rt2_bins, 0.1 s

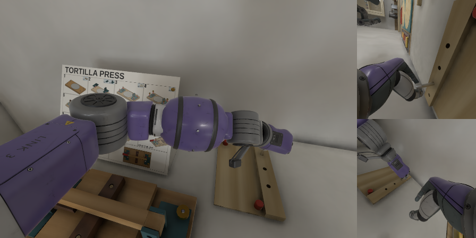R 440 -299 183, 0 0 -100, 97 26 0, 17, tips 15 24 125, 15 69 126, 6 43 74, -10 40 66. L 607 -157 76, 75 -5 -66, 7 100 1, 8, tips 16 -30 124, 15 -61 125, 6 -44 66, -10 -41 57. Base. Camera 179 22 443, 78 20 -59, 25 -97 0

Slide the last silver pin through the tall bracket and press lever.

0 128 128 128 128 128 128 209 128 128 128 128 128 128 128 128 128 128 128 128 128 128 133 128 128 128 255 128 128 128 128 128 128 128 128 128 128 128 128 128 128 128
